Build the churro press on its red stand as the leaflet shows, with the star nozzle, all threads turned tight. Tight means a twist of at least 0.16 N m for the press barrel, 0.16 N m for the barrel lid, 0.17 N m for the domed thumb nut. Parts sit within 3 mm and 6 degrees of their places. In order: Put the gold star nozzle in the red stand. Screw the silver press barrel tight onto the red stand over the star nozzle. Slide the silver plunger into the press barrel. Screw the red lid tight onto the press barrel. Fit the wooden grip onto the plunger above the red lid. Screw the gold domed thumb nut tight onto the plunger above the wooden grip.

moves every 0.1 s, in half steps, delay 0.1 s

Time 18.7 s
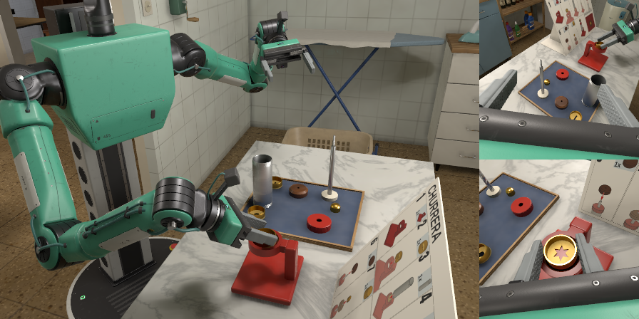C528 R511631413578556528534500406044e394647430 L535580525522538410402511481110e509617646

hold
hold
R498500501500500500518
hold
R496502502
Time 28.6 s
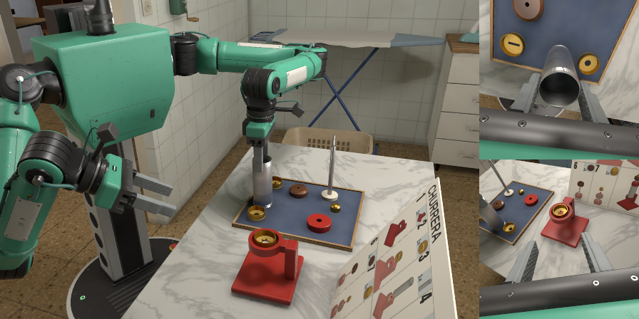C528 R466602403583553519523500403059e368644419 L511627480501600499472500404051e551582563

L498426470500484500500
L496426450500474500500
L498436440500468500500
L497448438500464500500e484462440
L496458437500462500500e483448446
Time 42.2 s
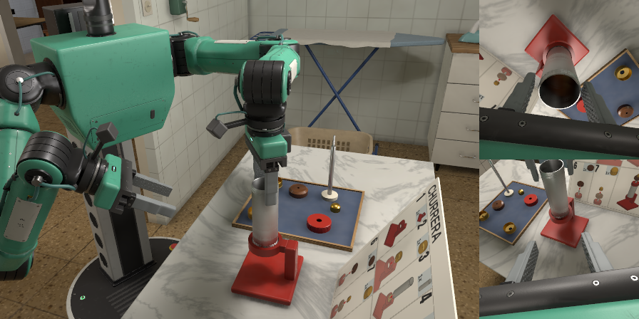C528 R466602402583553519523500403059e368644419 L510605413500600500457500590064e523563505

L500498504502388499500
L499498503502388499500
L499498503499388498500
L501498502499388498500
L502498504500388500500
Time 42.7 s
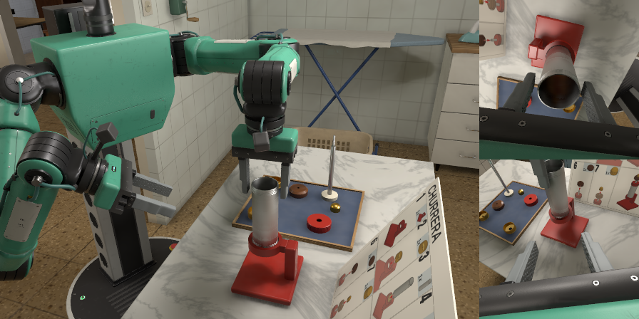C528 R466602402583553519523500403059e368644419 L510605413500600500400500508064e522563505

L499498503500390500500
L499498503499390498500
L499498503499388498500e496510493
L500498504500388500500
L500498504500388500500
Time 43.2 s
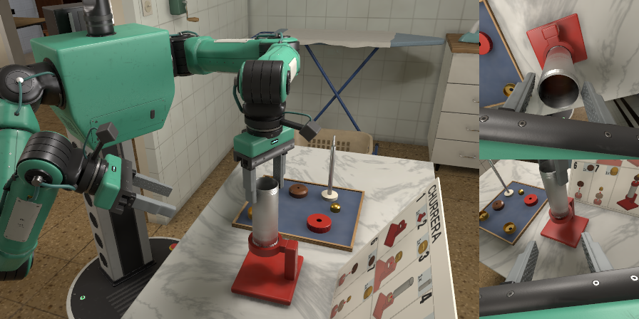C528 R466602402583553519523500403059e368644419 L510605413501600500443500418064e523563505

L500498504500388500500
L499498503500390500500
L499498503500390500500
L499498503500388500500
L500498504500396500460
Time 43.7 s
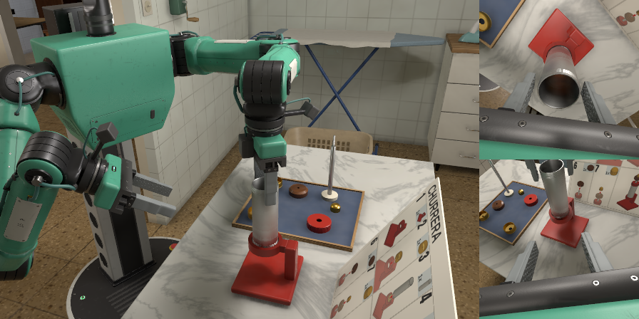C528 R466602402583553519523500403059e368644419 L510605413500600500532499405064e523563505

L502498504500434500460
L499498503500474500460
L499498503500494500490
L499498503500500500490
L499498503500502500490
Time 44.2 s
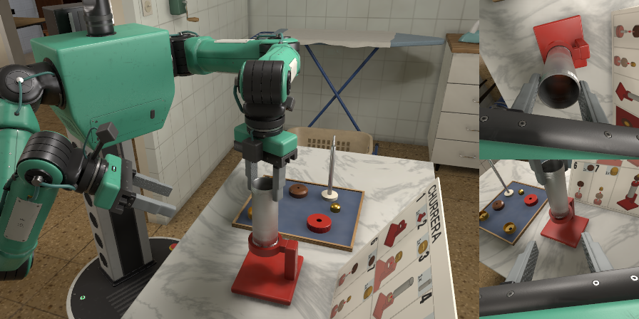C528 R466602402583553519523500403059e368644419 L510605413500600499575499433051e523563505

hold
hold
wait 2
L499498503500544500500
L499498503500590500500
L499498503500608500500
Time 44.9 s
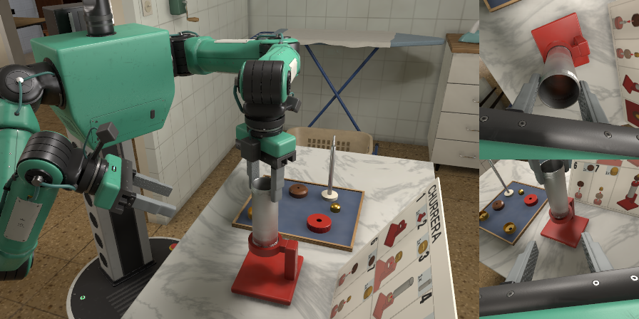C528 R466602402583553519523500403059e368644419 L510605413500600500557499418051e523563505

L499498503500608500500
L499498503500608500500
L499498503500610500500
L499498503500610500500
L499498503500608500500
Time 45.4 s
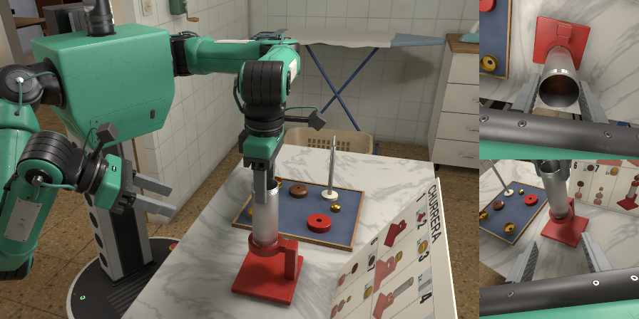C528 R466602402583553519523500403059e368644419 L510605413501600500451500413051e523563505

L499498503500610500500
L499498503501610502500
L499498503501608502500
L499498503500608500500
L499498503498608501500
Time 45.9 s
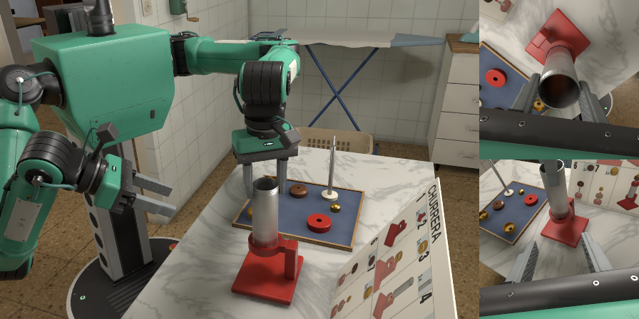C528 R466602402583553519523500403059e368644419 L510605413501600500400501496051e522564504

L499498503499610503500
L499498503501610502500
L499498503501610502500
L499498503501608502500
L500498504501610502500
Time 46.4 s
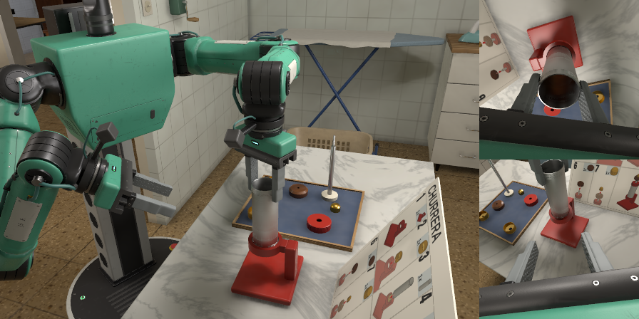C528 R466602402583553519523500403059e368644419 L510605413501600500444501583051e523564505

L500498504501610502500
L499498503501608502500
L499498503501608502500
L499498503501604502500
L499498503503576501500
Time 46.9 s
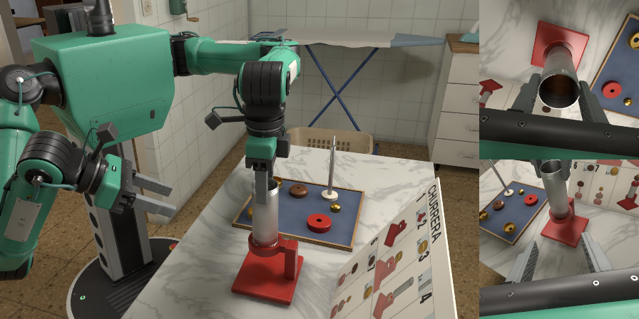C528 R466602402583553519523500403059e368644419 L510605413501600499532501595051e523564505

L500498504503542501513
L500498504502518499500
L499498503500496500500
L499498503500452500500
L500498504500412500500
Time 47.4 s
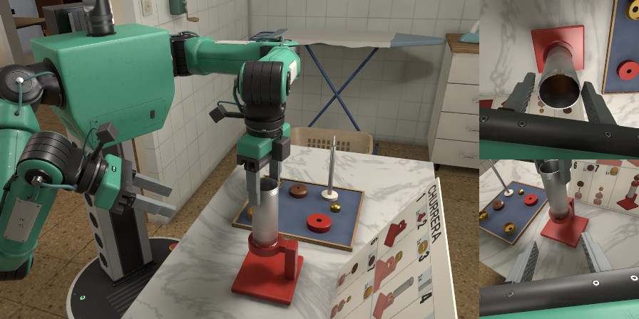C528 R466602402583553519523500403059e368644419 L510605413501600500545500589064e523564505

L500498504500392500500
L500498504500388500500
L499498503500390500500
L499498503500390500500
L499498503500388500500
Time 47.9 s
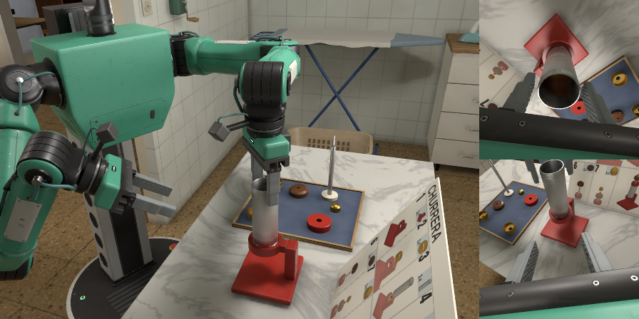C528 R466602402583553519523500403059e368644419 L510605413500600500447500585064e523564505

L502498504500388500500
L502498504500388500500
L499498503500390500500
L499498503499388498500
L499498503499388498500
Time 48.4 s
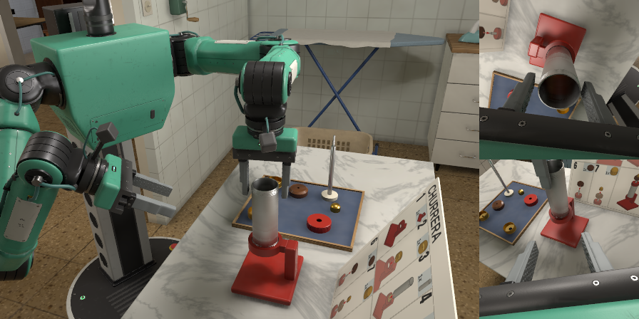C528 R466602402583553519523500403059e368644419 L510605413500600500400500508064e523564505

L500498504500388500500
L500498504500390500500
L501498502500390500500
L499496503500388500500
L499496503500388500500
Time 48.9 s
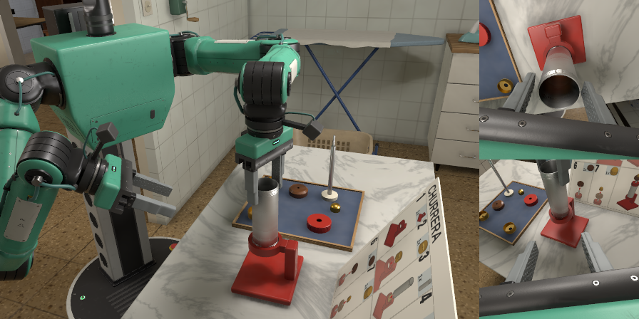C528 R466602402583553519523500403059e368644419 L510605413500600499452500412064e523563505

L500498504500390500500
L500498504500390500500
L499498503500388500500
L499498503502388499500
L500498504502398499460
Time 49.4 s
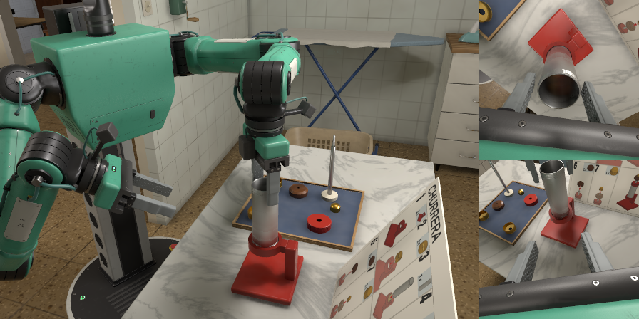C528 R466602402583553519523500403059e368644419 L510605413501600500551499414064e523562505

L500498504500434500460
L499498503500474500460
L499500503500494500490
L499500503498500501490
L499500503500502500490
hold
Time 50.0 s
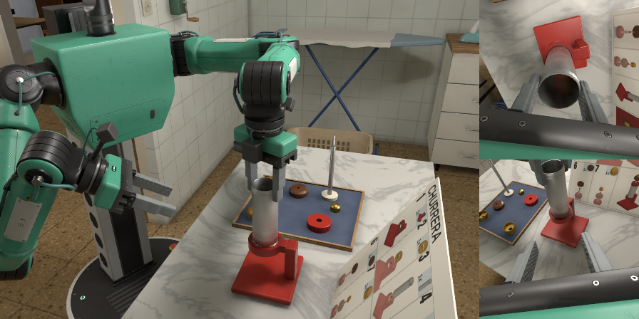C528 R466602402583553519523500403059e368644419 L510605413501600500574499433051e522562505

L500500504500500500500
hold
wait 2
L499500503500546500500
L499500503500590500500
L499500503498608501500
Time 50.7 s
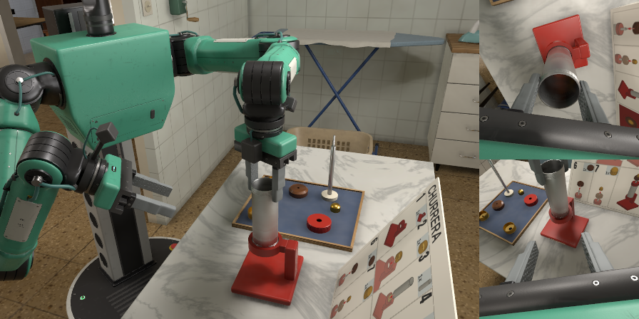C528 R466602402583553519523500403059e368644419 L510605413501600500557499418051e522562505

L499500503498608501500
L499500503500608500500
L499500503501608502500
L499500503501610502500
L499500503501610502500
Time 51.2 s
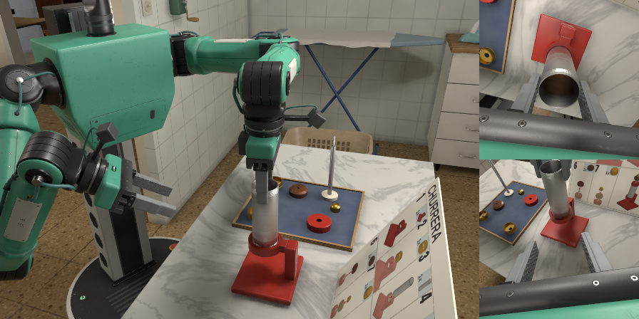C528 R466602402583553519523500403059e368644419 L510605413501600500470500405051e522563505

L499500503501610502500
L499500503501608502500
L499500503501608502500
L499500503501608502500
L499500503499610503500
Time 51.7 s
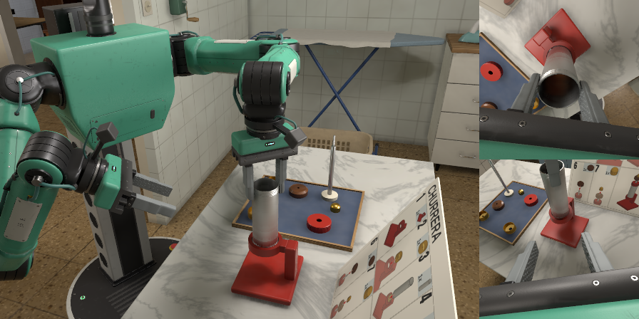C528 R466602402583553519523500403059e368644419 L510605413501600500401501485051e522563504

L499500503499610503500
L499500503501608502500
L499500503501608502500
L499500503501608502500
L499500503501610502500
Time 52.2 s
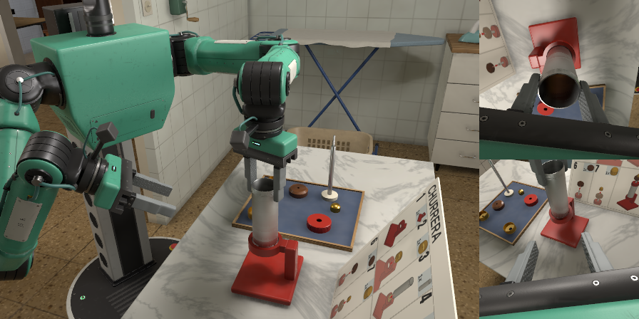C528 R466602402583553519523500403059e368644419 L510605413501600500428501569051e523564505

L499500503501610502500
L499500503501606502500
L499500503501592502500
L499500503501574502500
L500500504503558501500
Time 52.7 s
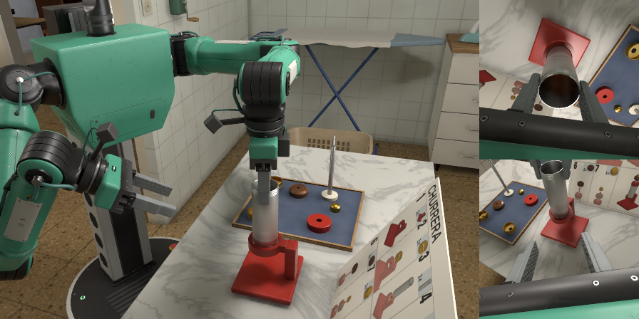C528 R466602402583553519523500403059e368644419 L510605413501600499523501597051e523564505

L500498504503544501500
L500500504503534501500
L499500503502528499500
L499500503502520499500
L499498503500512500500
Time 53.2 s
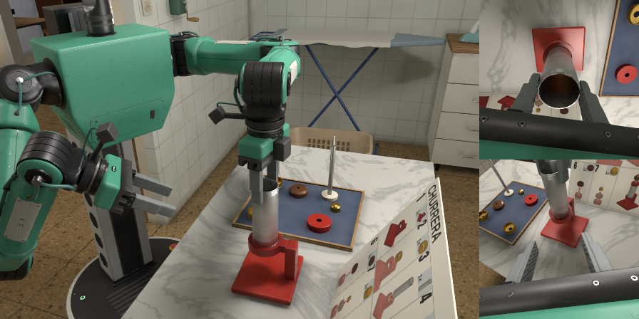C528 R466602402583553519523500403059e368644419 L510605413500600499553500585051e523564505

L500498504500508500500
hold
hold
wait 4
L499498503502500499518
hold
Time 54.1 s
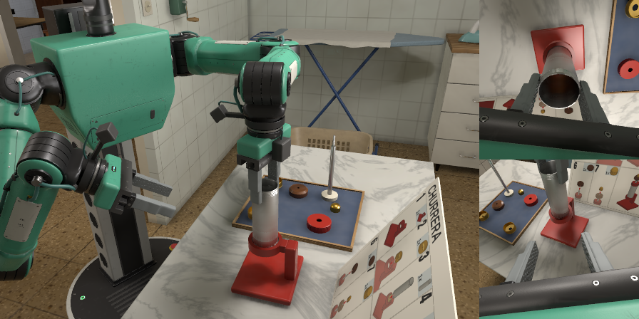C528 R466602402583553519523500403059e368644419 L510605413500600499558500582051e523564505

hold
L500498504500502500500
hold
hold
hold
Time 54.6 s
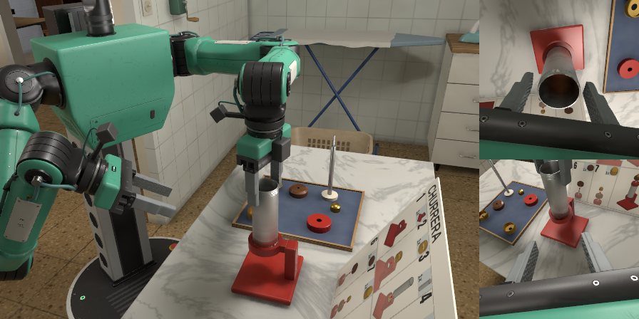C528 R466602402583553519523500403059e368644419 L510605413501600500558500581069e523564505

L502474508500498500500
L507450517497492499500
L520444542494478497500
L535454565488462495500
L545470580480438492500
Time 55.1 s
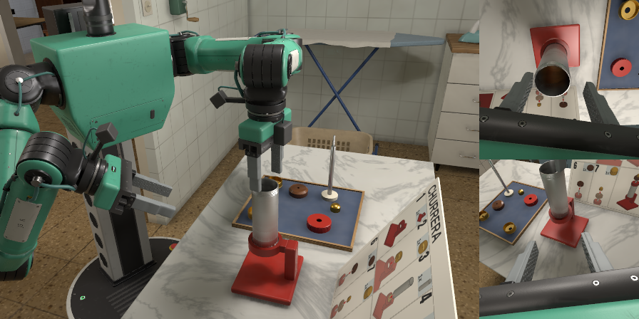C528 R466602402583553520523500403059e368644419 L513596419503600497548501588069e530559513

L547484586473420492496
L546496587469414496500
L544502583466412500497
L545506580464412505500
L545506580462414509496
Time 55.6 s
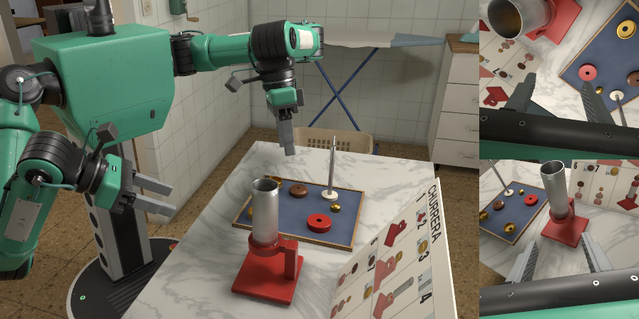C528 R466602403583553519523500403059e368644419 L525594441517596476477527593062e546562543

L544510583456414512500
L543512581454416515496
L542512580452420521500
L542514580450422524496
L541518578449426527500
